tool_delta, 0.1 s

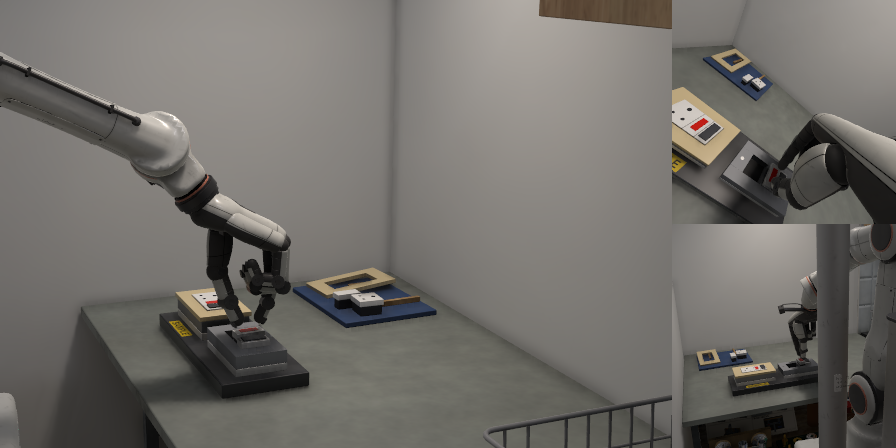R -125 524 1593, 2 100 -6, 91 0 40, 4, tips 22 47 176, 22 84 178, 9 62 106, -14 57 94, -30 55 85. Camera 1485, 0 24 97, 100 -1 0

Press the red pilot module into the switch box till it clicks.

R500501506500506500496t501509497i501490497m500500498r500501498l501501498
